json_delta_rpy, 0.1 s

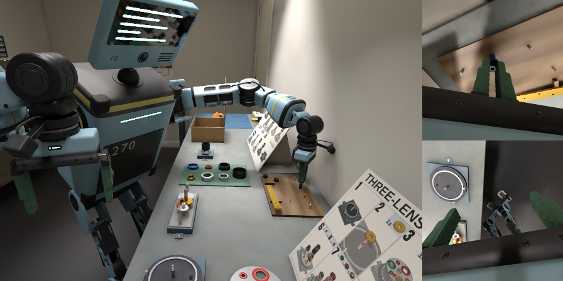R 421 -369 269, 0 0 -100, -60 -80 0, 110. L 617 369 58, 0 1 -100, -2 -100 -1, 10. Base. Camera 836 -526 514, -56 76 -34, 81 59 1

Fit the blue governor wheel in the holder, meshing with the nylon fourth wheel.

{"left": {"position": {"x": -1.5, "y": -2.7, "z": 16.5}, "rotation": {"roll": 0.0, "pitch": 0.0, "yaw": -1.0}, "grip": 0.00}}
